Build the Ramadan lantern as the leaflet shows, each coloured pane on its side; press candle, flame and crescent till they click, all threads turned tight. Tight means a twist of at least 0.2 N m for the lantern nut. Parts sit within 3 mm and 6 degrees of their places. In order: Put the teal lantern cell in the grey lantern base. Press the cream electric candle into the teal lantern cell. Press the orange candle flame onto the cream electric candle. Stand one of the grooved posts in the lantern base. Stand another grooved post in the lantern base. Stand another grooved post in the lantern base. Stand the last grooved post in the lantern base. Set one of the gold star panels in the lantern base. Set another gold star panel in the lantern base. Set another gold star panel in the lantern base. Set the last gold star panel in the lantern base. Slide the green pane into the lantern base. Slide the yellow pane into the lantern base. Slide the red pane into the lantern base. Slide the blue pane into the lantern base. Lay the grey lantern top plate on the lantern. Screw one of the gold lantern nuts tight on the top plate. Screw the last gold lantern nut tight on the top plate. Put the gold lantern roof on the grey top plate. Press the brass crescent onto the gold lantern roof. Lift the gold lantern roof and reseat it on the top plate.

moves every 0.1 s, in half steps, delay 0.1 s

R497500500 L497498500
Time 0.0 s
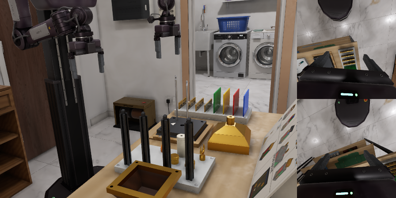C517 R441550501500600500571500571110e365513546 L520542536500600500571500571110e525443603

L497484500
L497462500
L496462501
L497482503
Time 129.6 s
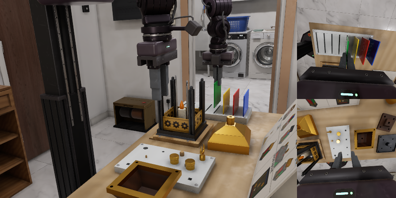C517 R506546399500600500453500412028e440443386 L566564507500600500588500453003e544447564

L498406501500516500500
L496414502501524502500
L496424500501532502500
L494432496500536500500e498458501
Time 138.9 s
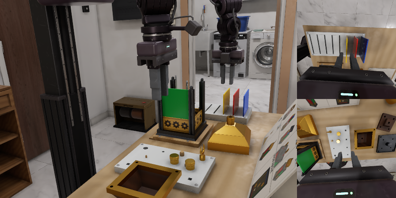C517 R506546399500600500453500412028e440443386 L575569503500600500587500451021e544455555

L496504502500498500500
hold
hold
hold
hold
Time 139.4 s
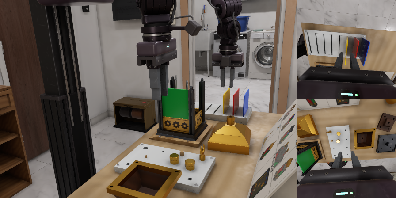C517 R506546399500600500453500412028e440443386 L575570503500600500588500453021e543456555

L496498500
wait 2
L498498501
hold
L498500501
L497516503
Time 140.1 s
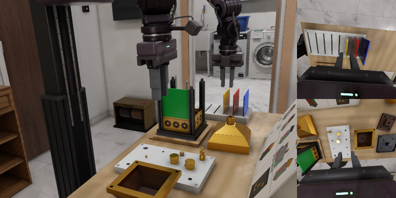C517 R506546399500600500453500412028e440443386 L574570503500600500588500453021e543456554

L497532503
L496540502500498500500
L498536501
L498520501
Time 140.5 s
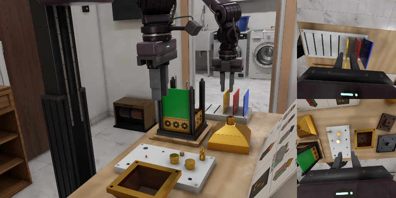C517 R506546399500600500453500412028e440443386 L574576503500600500588500453021e542460552

L499504503
hold
L497498503500500500479
hold
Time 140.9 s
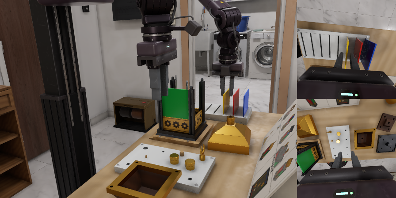C517 R506546399500600500453500412028e440443386 L574579503500600500588500453021e542462551

hold
hold
hold
hold
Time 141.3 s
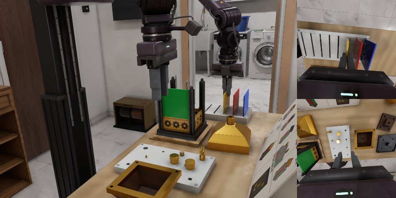C517 R506546399500600500453500412028e440443386 L574579503500600500588500453003e542462551

hold
hold
L498482501
L498464501
L499438503e509460516
